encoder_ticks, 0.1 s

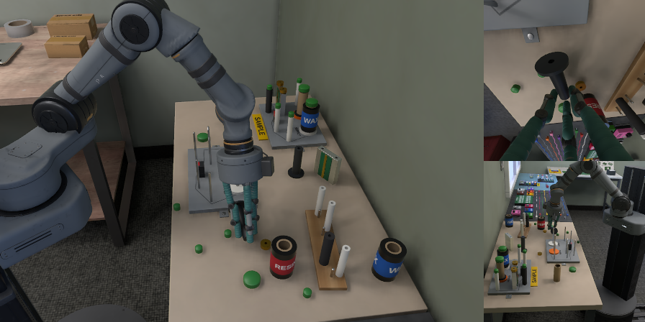R joints -28 76 39 104 -46 40 57, 405 -301 49, -16 -32 -93, 98 4 -18, 28. Torso joints 710. Base. Camera 11 -723 718, 52 58 -62, 75 -66 0
1729,2912,2491,3230,1520,2503,2700,28,710,0,0,2048

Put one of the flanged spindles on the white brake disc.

1733,2899,2511,3194,1514,2569,2768,20,710,0,0,2048
